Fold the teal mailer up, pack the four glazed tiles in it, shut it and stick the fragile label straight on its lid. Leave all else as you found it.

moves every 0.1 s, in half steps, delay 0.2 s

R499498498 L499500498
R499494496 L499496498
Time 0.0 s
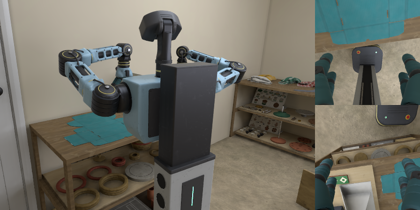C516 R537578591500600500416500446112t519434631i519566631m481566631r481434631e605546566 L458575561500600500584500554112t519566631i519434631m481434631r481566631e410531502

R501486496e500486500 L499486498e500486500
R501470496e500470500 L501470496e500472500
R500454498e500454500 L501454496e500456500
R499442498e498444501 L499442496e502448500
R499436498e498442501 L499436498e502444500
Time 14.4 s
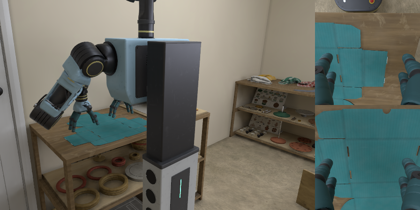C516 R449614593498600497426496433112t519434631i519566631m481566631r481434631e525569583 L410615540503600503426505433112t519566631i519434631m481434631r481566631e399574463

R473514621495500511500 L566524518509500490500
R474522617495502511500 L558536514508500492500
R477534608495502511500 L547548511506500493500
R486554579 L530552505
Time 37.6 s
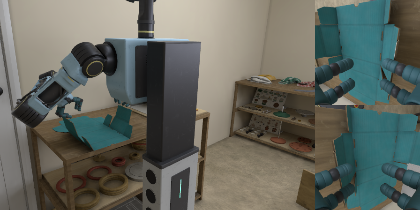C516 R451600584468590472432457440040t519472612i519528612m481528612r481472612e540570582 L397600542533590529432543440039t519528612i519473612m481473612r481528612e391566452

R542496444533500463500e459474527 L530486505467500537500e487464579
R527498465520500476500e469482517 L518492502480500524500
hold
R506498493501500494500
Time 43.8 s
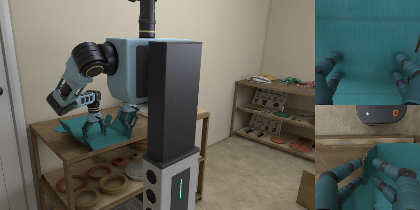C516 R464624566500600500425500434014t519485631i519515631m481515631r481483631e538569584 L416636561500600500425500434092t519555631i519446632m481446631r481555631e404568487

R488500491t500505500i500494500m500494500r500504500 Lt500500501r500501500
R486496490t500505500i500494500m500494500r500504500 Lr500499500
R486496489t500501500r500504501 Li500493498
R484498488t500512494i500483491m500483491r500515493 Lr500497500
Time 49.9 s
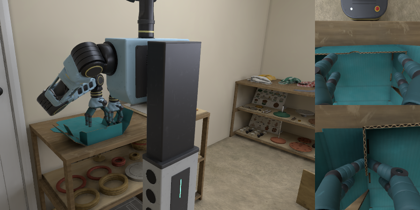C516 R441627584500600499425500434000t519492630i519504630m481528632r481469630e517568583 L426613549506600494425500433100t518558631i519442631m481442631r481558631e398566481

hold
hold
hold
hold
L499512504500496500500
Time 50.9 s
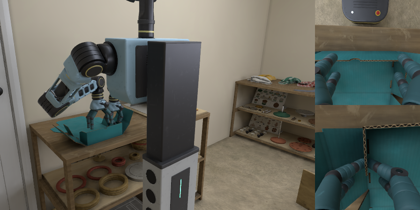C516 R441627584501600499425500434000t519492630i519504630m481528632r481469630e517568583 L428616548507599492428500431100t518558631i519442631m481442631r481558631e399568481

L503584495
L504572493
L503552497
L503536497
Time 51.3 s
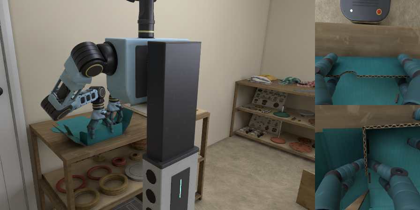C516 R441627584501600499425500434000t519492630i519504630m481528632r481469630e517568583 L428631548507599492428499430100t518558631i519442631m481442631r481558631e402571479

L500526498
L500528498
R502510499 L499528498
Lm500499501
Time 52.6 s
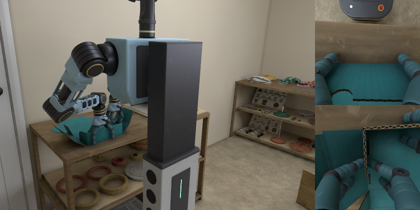C516 R441628583500600500425500434001t518490630i519507631m481529632r481468630e517568583 L429636548506600496428501430100t518558631i519442631m481443631r481559630e404573478

Rt500491500i500514500m500495499 Lm500496500r500495503
Ri500507500m500491499 Lt500499500
Rt500500501m500492500r500499501
R497500503r500499501
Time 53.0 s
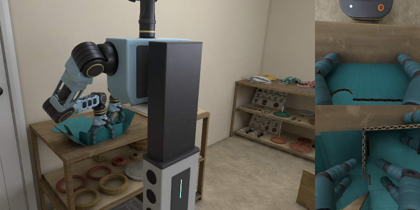C516 R441628583500600500425500434029t518477630i519522631m481530631r481462630e517568583 L429636548505600496428501430100t518558631i519442631m481443631r481559631e404573478

R497486503m500497500 Lr500494502
R497466503 Lt500500501i500500501m500495500
R491442512502500500500r500502500
R481426528503498503500r500505500
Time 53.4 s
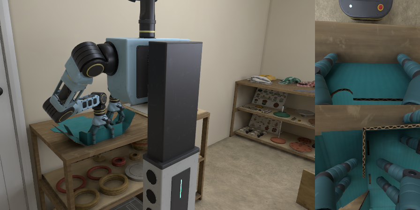C516 R441627583500600500425500434029t518477631i519522631m481524631r481461631e517568583 L429636548505600495428500430099t518557631i519442631m481443632r481559631e404573479

R467430554507498506500r500508500 Lt500501500m500495499
R453454575510496509500r500510500 Lt500498500i500504501m500501500
R443480591512494511500r500510500 Lt500493501i500511502m500509502r500489502
R437496600513494513500r500509500 Lt500488501i500519502m500517502r500481502
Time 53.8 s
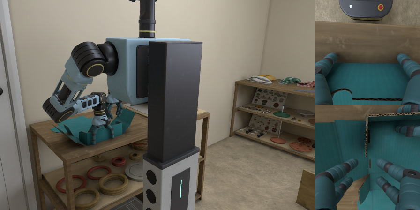C516 R438615589497600503426500433029t518477631i519522631m481523631r481466631e516564586 L429636548505600496428500430100t518558632i519442632m481442632r481559631e404573478

R442510591514496511500 Lm500517502
R454522571512496511500 Lt500497500i500507500m500513501r500484502
R471526545 Lt500503500i500497500m500509502r500488503
R484520523505498505500 Lt500506499i500492499m500506501r500490502
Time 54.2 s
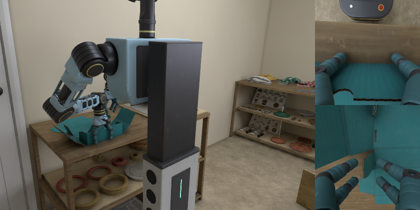C516 R428614604491599510428500431029t518477631i519522631m481523631r481476631e509560587 L429636548505600496428501430073t518547633i519457634m481444631r481560630e404573478

Lt500506499i500491499m500505502r500492502
R497506503 Li500492498m500503501r500493502
Lt500503500i500494499m500502502r500494502
Lt500503500i500495499r500495502
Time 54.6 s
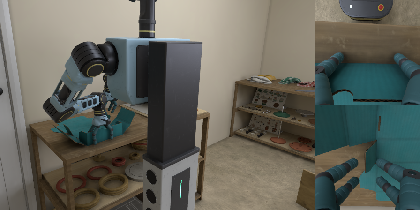C516 R425617608488599512429500430029t518477631i519522631m481523631r481477631e506559586 L429637548505600496428501430086t518553632i519451633m481443630r481560630e404573478

Lr500496502
Li500497500m500501501
R497506503
hold
Lm500500501r500497502
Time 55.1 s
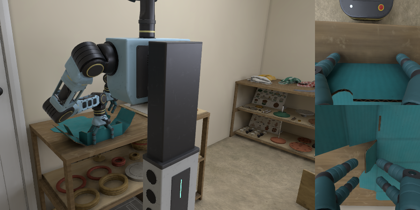C516 R425617608488598513429500430029t518477631i519522631m481523631r481477631e506559586 L429637548505600496428501430094t518556632i519445632m481443631r481560630e404573478

hold
Lt500501500i500499499
hold
R498506501t500506500i500496501m500495500r500505500
R498524500500502500500
R497544497t500506500i500495500m500495500r500505500 Li500499500
R497552497t500506500i500494500m500495500r500505500
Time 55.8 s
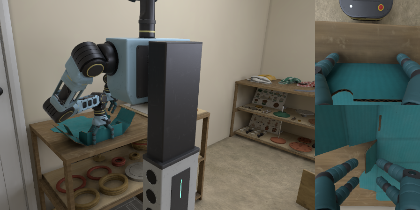C516 R425617609488598513429500430028t518478631i519522631m481523631r481477631e506560586 L429636548505600496428501430096t518557632i519444632m481443631r481560630e404573478

R494546499t500506500i500494500m500495500r500505500
R494534499t500506500i500494500m500495500r500505500
R493520496t500506500i500494500m500495500r500505500
R489508493t500506500i500494500m500495500r500505500
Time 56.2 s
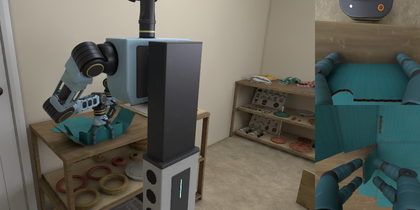C516 R425625608488598513428500431013t518486632i519516631m481516631r481484631e505561584 L429636548505600496428501430097t518557632i519444632m481443631r481560630e404573478

R488502491t500506500i500494500m500495500r500505500
R486498490i500494500m500495500r500505500
R484498488t500501499i500499499m500495500r500505500
R484500488m500495500r500506500
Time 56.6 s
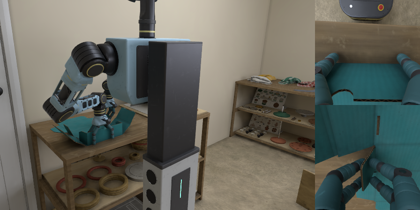C516 R424627607488598513428500431001t518492632i519510632m481511631r481489631e504562583 L429636548505600496428501430097t518557632i519444632m481443631r481560630e404573478

R486502490t500514493i500481490m500484491r500516491
R489502493t500525485i500465477m500469478r500531478
Rt500532478i500457465m500459464r500540465
Rr500538467
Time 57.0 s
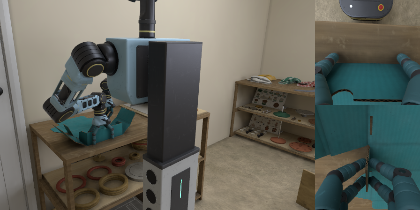C516 R422626605488598513428500431000t518493631i519508631m481508632r481493632e502562582 L429636548505600496428501430097t518557632i519444632m481443631r481560630e404573478

R496502501i500459466
Rt500530479
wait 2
Rt500502497i500490494
Rt500484500i500507499
Rt500486499i500507499
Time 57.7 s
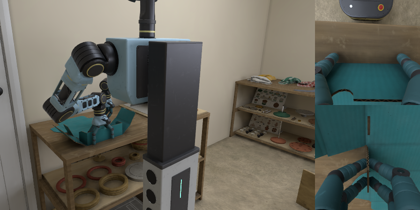C516 R421626604488598513428500431000t518495631i519507631m481507631r481495630e501562582 L429636548505600496428501430097t518557632i519444632m481443631r481560630e404573478

Rt500486499i500507499
Rt500479500i500509499
Rt500484502i500512501
Rt500490502i500514502
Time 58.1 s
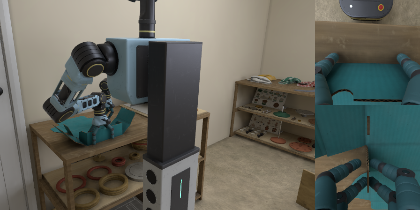C516 R421626604488598513428500431015t518481630i519512630m481507631r481494630e501562582 L429636548505600496428501430097t518557632i519444632m481443631r481560630e404573478

hold
hold
R500496498
R505492495499500498500
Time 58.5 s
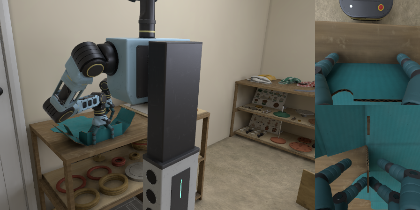C516 R421626604488598513428500431042t518466631i519524631m481507631r481494630e501562582 L429636548505600496428501430097t518557632i519444632m481443631r481560630e404573478

R511486488497500497500
R517482481495500495500
R524480475493500494500
R530480468493500494500
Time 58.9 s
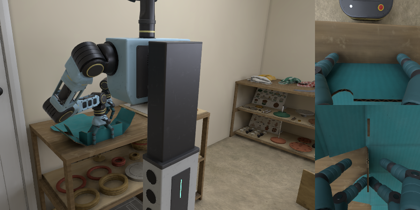C516 R422625603489599512428500431045t518466632i519528631m481507631r481494630e502562582 L429636548505600496428501430097t518557632i519444632m481443631r481560630e404573478

R533482463492500492500
R536488461492500492500
R538496460492500492500
R538504460492500492500
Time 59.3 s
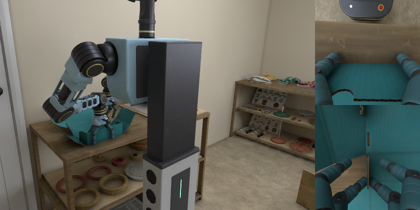C516 R426622598491599509428500431046t518466632i519528631m481507631r481494630e507563584 L429636548505600496428501430097t518557632i519444632m481443631r481560630e404573478

R538512460492500492500
R536518461490500491500
R535526463490500491500
R533530467492500490500
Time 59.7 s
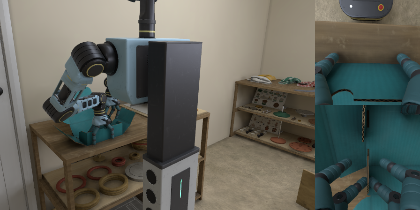C516 R433621591495600506428500431046t518466632i519528631m481507631r481494630e512565584 L429636548505600496428501430097t518557632i519444632m481443631r481560630e404573478

R525530471494500492500
R520528478
R511522486
R509516490
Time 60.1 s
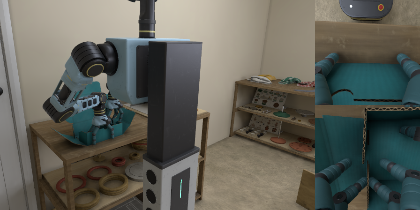C516 R438625586498600502427500431046t518466632i519528631m481506630r481494630e515567583 L429636548505600496428501430097t518557632i519444632m481443631r481560630e404573478

hold
hold
R503510497
hold
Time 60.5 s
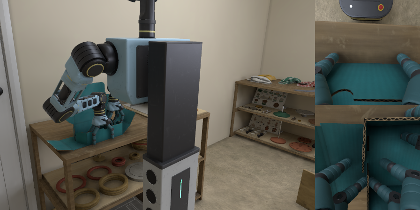C516 R440627584499600501427500431046t518466632i519528631m481506630r481494630e516568583 L429636548505600496428501430097t518557632i519444632m481443631r481560630e404573478

hold
Rt500510500i500492500
Rt500519500i500486498
Rt500526495i500482495
Rt500530487i500483494
Rt500528484i500483493
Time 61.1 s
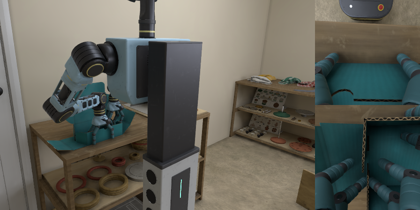C516 R440627584498600501427500431032t518475632i519523631m481506630r481494630e516568583 L429636548505600496428501430097t518557632i519444632m481443631r481560630e404573478

Rt500525481i500484492
Rt500523480i500484492
Rt500523479
Rt500522479i500481491
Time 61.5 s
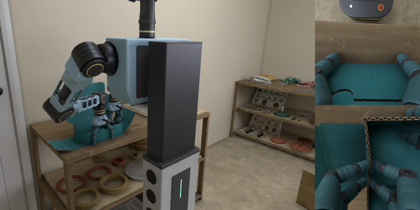C516 R440627584498600502427500431000t518499624i519512628m481506630r481494630e516568583 L429636548505600496428501430097t518557632i519444632m481443631r481560630e404573478

Rt500522478i500479490m500461466
hold
hold
R503508497497500495500
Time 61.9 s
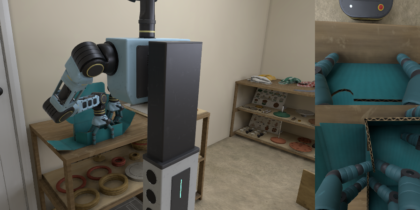C516 R440627584498600502428500431000t518503621i519516628m481506630r481494630e516568583 L429636548505600496428501430097t518557632i519444632m481443631r481560630e404573478

Rt501497504i500489497m500482490r500516492
Rt501501502i500472487m500470480r500529480
R503510497500500498500t501509496i500461475m500460466r500539466
R505514495505500503500t500514491i500464477e514500503
